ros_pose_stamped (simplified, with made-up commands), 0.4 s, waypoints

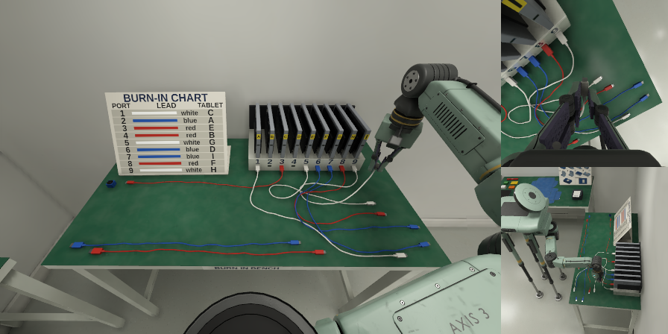R 675 -381 947, 0 -1 -100, -59 -80 1, 11. Base. Head 0 43. Camera 239 0 1352, 73 0 -69, 0 -100 0
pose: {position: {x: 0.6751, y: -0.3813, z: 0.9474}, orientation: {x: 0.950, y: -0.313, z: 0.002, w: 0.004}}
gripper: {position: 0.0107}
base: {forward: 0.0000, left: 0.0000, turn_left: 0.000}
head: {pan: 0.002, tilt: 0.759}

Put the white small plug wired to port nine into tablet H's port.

pose: {position: {x: 0.7040, y: -0.3585, z: 0.9479}, orientation: {x: 0.995, y: -0.100, z: 0.003, w: 0.003}}
gripper: {position: 0.0000}
base: {forward: 0.0002, left: 0.0000, turn_left: 0.000}
